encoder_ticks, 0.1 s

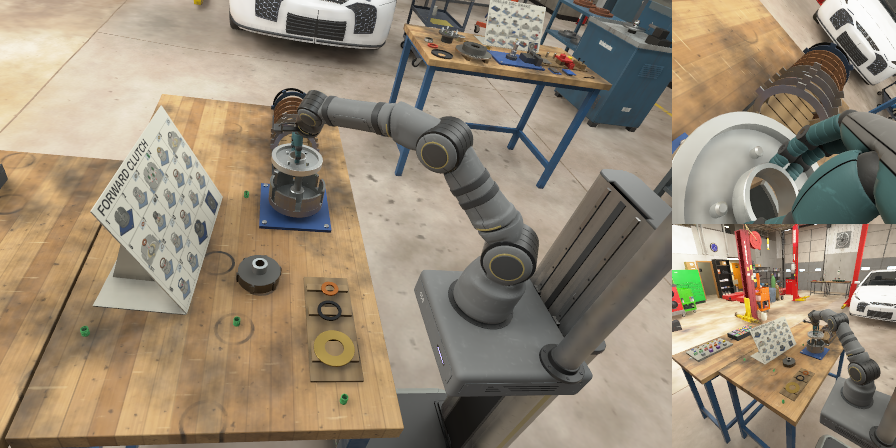R joints 31 43 -13 64 -25 52 62, 473 -421 1038, 0 0 -100, 2 -100 0, 40, tips 13 12 105, 20 64 106, 6 65 105. Torso joints 588. Base. Camera 583 597 1660, -19 -75 -63, -98 11 17
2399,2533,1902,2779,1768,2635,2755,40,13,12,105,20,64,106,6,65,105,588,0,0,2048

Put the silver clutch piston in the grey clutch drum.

2366,2528,1874,2871,1746,2578,2832,26,16,42,97,18,47,102,5,50,101,588,0,0,2048
